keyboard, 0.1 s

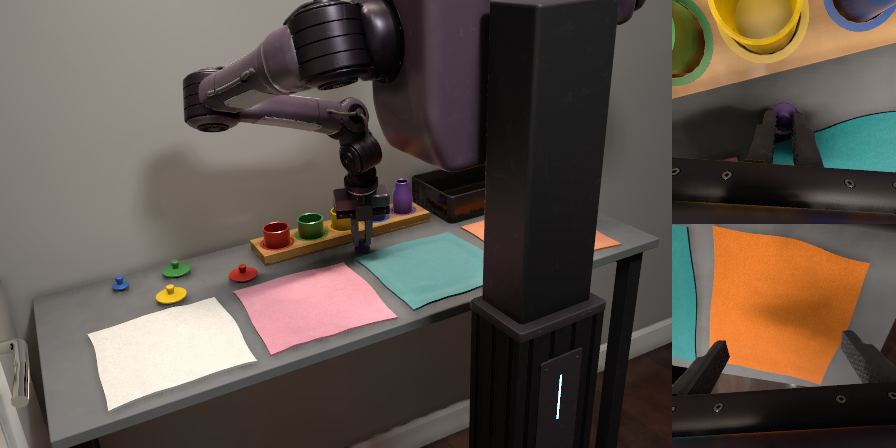R 401 493 1345, -5 100 -2, 77 5 64, 110. L 15 615 1293, -3 98 20, 99 1 13, 15. Base. Camera 646, -3 41 91, 100 7 0

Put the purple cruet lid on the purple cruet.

L> d2 r7 w1 x3
